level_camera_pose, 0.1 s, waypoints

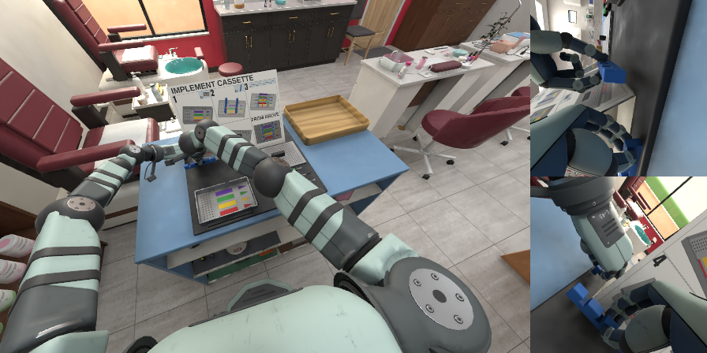R -257 533 463, 0 100 -1, -35 0 94, 8, tips 13 30 104, 20 50 105, 6 51 105, -8 34 51. L -346 562 522, -4 81 59, -94 17 -29, 8, tips 13 -29 104, 20 -50 105, 6 -51 105, -8 -34 51. Base. Camera 595, 0 81 59, 100 0 0
R436633366500600499465500594008t500500500i500500500m500500500r500500500 L413641380496581559406517471008t500500500i500500500m500500500r500500500 B500500500

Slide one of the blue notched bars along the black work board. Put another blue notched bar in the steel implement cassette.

R444628358502600495436505577000t501507498i499495499m500497499r500500499 L416641374496581559406517470000t501491497i500503499m500504499r500500499
